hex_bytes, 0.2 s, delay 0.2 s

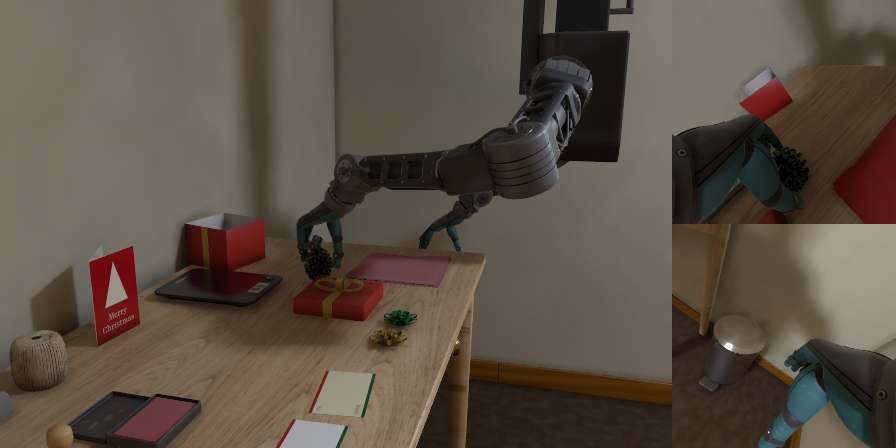R 324 598 2023, 0 100 0, -95 0 30, 96, tips 15 -12 123, 21 106 124, 4 106 125, -13 107 122. L -39 412 1354, 0 100 1, 84 0 -54, 45, tips 15 -6 125, 15 -88 126, 6 -44 74, -10 -40 66. Base. Camera 1222, 0 24 97, 100 1 0

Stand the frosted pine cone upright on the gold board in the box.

8008008008008008000008008008008008008008008008008008008008008008008008008009237FE7D68007FF829800800800800800800800800800800
